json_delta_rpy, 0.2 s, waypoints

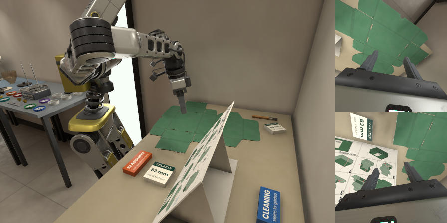R 418 -201 243, 17 2 -98, -9 100 0, 70. L 368 141 223, 17 0 -98, 0 100 0, 70. Base. Camera 420 -877 548, -8 90 -43, 100 7 -4

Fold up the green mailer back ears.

{"right": {"position": {"x": 0.5, "y": -0.6, "z": -0.1}, "rotation": {"roll": 0.1, "pitch": -0.1, "yaw": 0.0}}, "left": {"position": {"x": 15.6, "y": -8.9, "z": 5.0}, "rotation": {"roll": -0.1, "pitch": -0.2, "yaw": 0.1}, "grip": 0.65}}
